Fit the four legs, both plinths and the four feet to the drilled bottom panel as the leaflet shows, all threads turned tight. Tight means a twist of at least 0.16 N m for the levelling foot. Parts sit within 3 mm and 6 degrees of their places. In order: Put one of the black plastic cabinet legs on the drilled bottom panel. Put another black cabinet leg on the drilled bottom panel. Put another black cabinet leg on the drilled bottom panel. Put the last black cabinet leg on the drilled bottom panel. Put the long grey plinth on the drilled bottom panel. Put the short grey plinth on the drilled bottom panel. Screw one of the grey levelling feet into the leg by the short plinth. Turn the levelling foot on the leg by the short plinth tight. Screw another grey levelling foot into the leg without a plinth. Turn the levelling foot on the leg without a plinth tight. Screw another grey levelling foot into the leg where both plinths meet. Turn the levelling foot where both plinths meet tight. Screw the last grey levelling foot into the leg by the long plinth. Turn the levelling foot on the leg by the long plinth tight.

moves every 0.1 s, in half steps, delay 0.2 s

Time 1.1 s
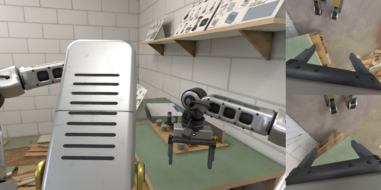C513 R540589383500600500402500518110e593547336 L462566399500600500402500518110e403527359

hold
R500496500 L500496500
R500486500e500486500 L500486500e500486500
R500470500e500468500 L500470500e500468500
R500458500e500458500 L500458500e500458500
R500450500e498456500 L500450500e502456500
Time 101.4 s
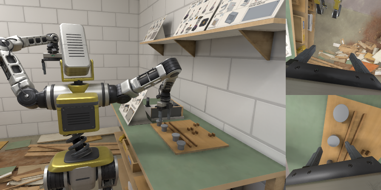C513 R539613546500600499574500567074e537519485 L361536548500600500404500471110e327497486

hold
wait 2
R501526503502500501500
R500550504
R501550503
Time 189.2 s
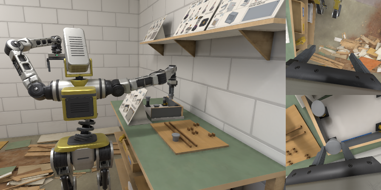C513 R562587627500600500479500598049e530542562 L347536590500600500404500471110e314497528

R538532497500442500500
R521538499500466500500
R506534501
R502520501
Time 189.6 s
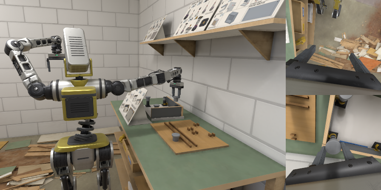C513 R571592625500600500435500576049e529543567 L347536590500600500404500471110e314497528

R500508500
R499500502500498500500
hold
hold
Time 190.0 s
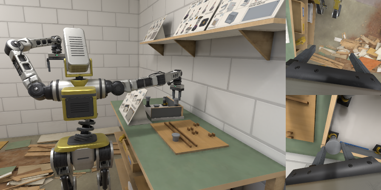C513 R571596625500600500433500574049e529545567 L347536590500600500404500471110e314497528

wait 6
R499500497
R500500496
R501500498
hold
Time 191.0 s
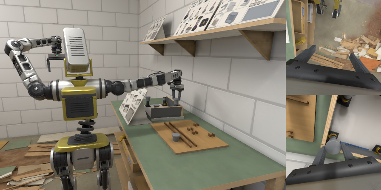C513 R571596625500600500433500574049e529546567 L347536590500600500404500471110e314497528

hold
R502512501
R504526502
R504530502
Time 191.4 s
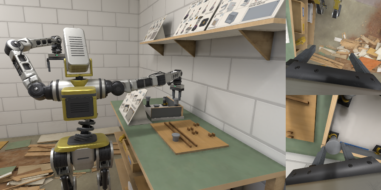C513 R571596625500600500433500574049e529546566 L347536590500600500404500471110e314497528

R502526501
R500526500
R500526500
R500518500
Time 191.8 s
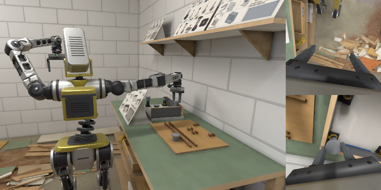C513 R572602625500600500433500574049e530548567 L347536590500600500404500471110e314497528

R501506498498500499500
R503506499
hold
hold
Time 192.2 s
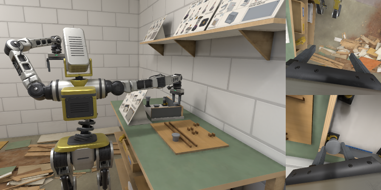C513 R572605625500600501433500574049e530550567 L347536589500600500404500471110e314497528

R501506498498546499500
R501506498498594499500e503510495
R501506498499610497500
R501506498498610499500
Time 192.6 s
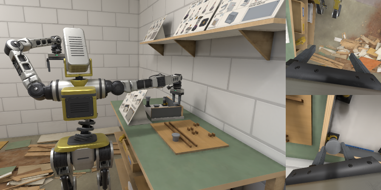C513 R572605625500600500452500588049e530550567 L347536590500600500404500471110e314497528

R501506498500610500500
R501506498500610500500
R501506498498610499500
R501506498498610499500
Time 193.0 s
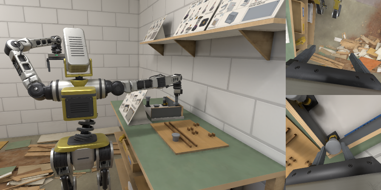C513 R572605625500600500523500597049e530550566 L347536590500600500404500471110e314497528

R501506498500612500500
R501506498500612500500
R501506498498610499500e501504498
R501506498498610499500
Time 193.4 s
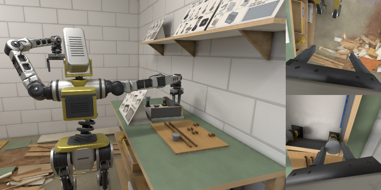C513 R572605625500600500587500548049e530549566 L347536590500600500404500471110e314497528

R501506498501610498500
R501506498501610498500
R500506500500612500500
R502506501498612499500
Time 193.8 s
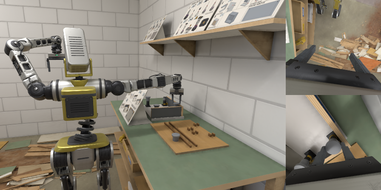C513 R571605625500600500595500468049e530549566 L347536590500600500404500471110e314497528

R502506501498610499500
R501504498501610498500
R501504498501612498500
R500504500498610499500
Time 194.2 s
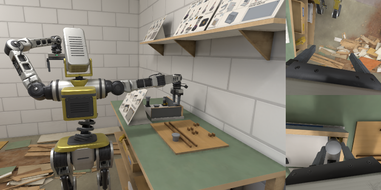C513 R571605625500600500540500408049e529548567 L347536590500600500404500471110e314497528

R502504501498610499500
R501504498500610500500e502504501
R501504498501610498500
R500504500501610498500
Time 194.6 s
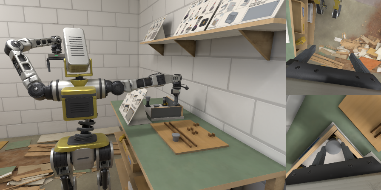C513 R571605625500600499458500409049e529547567 L347536590500600500404500471110e314497528

R502504501500610500500
R502504501500610500500
R503504499501610498500
R503504499499602497500
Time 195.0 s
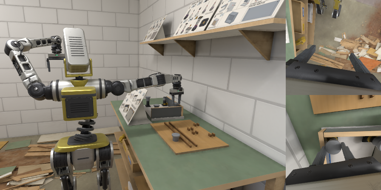C513 R571605625500600500405500470049e529547567 L347536590500600500404500471110e314497528

R502504501498564499500
R503504499498524499500
hold
hold
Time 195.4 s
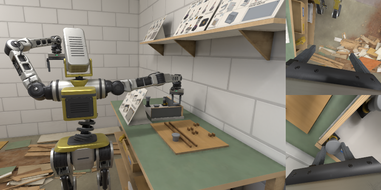C513 R571605625500600499408500538049e529546568 L347536590500600500404500471110e314497528

R503504499499498497510
hold
hold
R500500500500500500500
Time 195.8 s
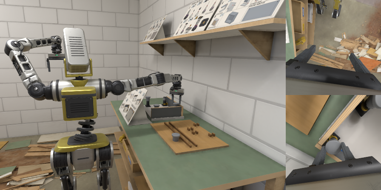C513 R572605625500600500408500539054e529546567 L347536590500600500404500471110e314497528

R500498500500492500500
R500498500500454500500
R500500500500412500500
R499500502500394500500
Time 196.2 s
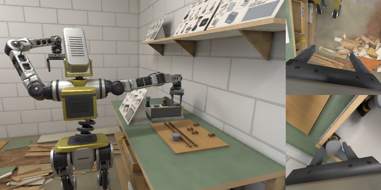C513 R572606625500600499407501537059e529546567 L347536590500600500404500471110e314497528

R500500500498392499500
R500500500498390499500
R500500500499390502500
R500500500499392502500
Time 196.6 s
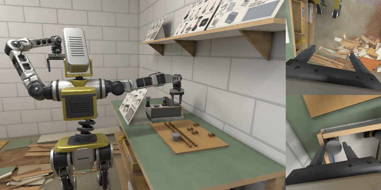C513 R572606625501600499411501455059e529546567 L347536590500600500404500471110e314497528

R500500500498392499500e503510495
R500498500500390500500
R500500500500390500500
R500500500500392500500
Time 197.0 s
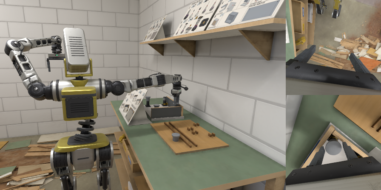C513 R572606625501600499464500407059e530548566 L347536590500600500404500471110e314497528

R499500502500392500500
R502500501498390499500
R502500501498390499500
R500498500499390502500
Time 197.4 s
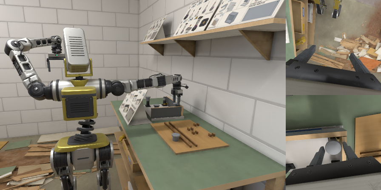C513 R572606625501600500545500410059e530548566 L347536590500600500404500471110e314497528

R500498500499390502500
R500500500500392500500
R500500500498392499500
R500500500498390499500
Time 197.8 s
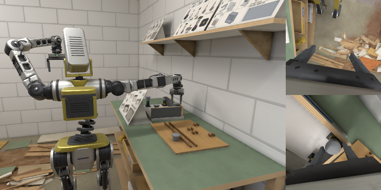C513 R572605625501600500596499474059e530549566 L347536590500600500404500471110e314497528

R501500498497390501500
R500500500499392502500
R500500500500400500495
R500500500500436500500
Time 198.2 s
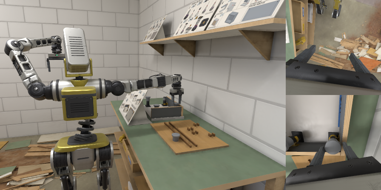C513 R572605625501600500584499554059e530549566 L347536590500600500404500471110e314497528

R498500499500478500495
hold
R500500500500500500495
hold
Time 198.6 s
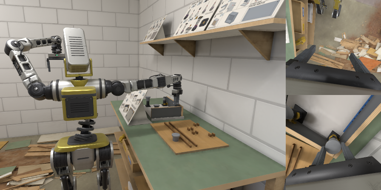C513 R572605625501600500549499587049e530549566 L347536590500600500404500471110e314497528

R500500500500508500495
R500500500500548500500
R500502500500588500500e502506501
R500502500500606500500
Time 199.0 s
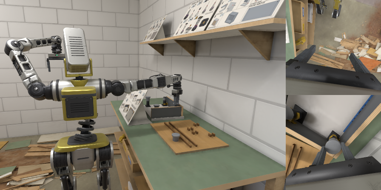C513 R572605625501600500551499586049e530549566 L347536590500600500404500471110e314497528

R500502500502608501500
R502502501503608499500
R501502503501610498500
R501502503501610498500
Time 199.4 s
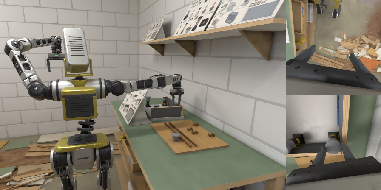C513 R572605625500600500596500529049e530550566 L347536590500600500404500471110e314497528

R502502501501610498500
R504502502501610498500
R504502502501610498500
R502502501501610498500e501502498
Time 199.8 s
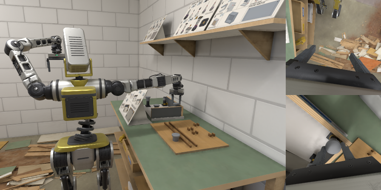C513 R571605625500600500586499448049e530549566 L347536590500600500404500471110e314497528

R502502501501608498500
R502502501501608498500
R502502501501610498500
R502502501503610499500
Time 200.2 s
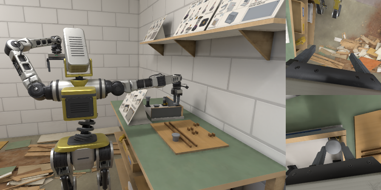C513 R571605625501600500519500402049e530548566 L347536590500600500404500471110e314497528

R502502501503610499500
R502504501500610500500
R504504502500610500500
R502504501501610498500e501500498
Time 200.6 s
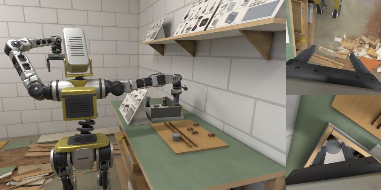C513 R571605625501600500440500420049e530547566 L347536590500600500404500471110e314497528

R502504501501608498500
R504504502501608498500
R504504502501602498500
R502504501501564498500
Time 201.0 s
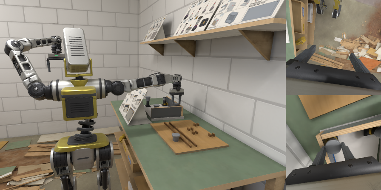C513 R571606625500600500400500491049e529546567 L347536590500600500404500471110e314496528

R503504499499522497500
hold
hold
R503502499499500497510
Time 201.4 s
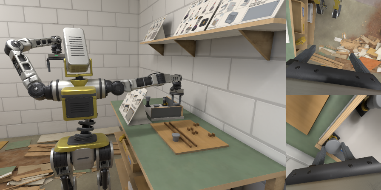C513 R571606625500600500408500539049e529546567 L347536590500600500404500471110e314497528

hold
hold
R500500500500498500500
R500500500500492500500
